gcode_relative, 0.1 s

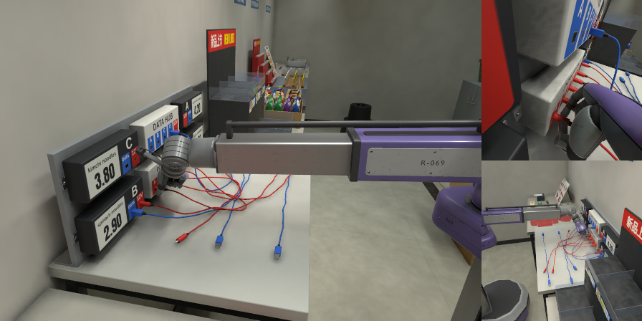R 815 -388 892, 41 -14 -90, -33 -94 0, 0, tips 14 38 104, 19 57 103, 7 33 70, -8 29 64, -17 31 57. Base. Camera 758 488 1354, -19 -90 -39, -98 20 2

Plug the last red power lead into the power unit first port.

G91 G1 X-4.4 Y1.3 Z0.2 A0.0 B0.0 C0.0 S0.1
M100 (thumb) -1.0 -1.7 2.6
M100 (index) -0.5 2.1 2.6
